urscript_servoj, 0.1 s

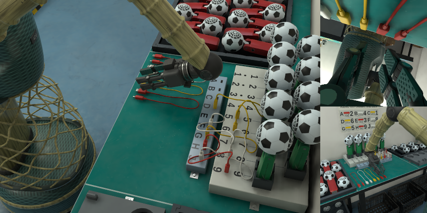R joints 126 -7 -7 88 16 -106 1, 634 -171 65, -90 18 -41, -19 -98 0, 32. Torso joints 518. Camera 798 -1071 889, -9 68 -73, 100 8 -5
servoj([2.2077, -0.1225, -0.1191, 1.5282, 0.2807, -1.8513, 0.0158])
rq_move(182)
set_torso([0.518])

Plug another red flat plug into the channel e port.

servoj([2.2002, -0.1216, -0.1189, 1.5266, 0.2806, -1.8454, 0.0154])
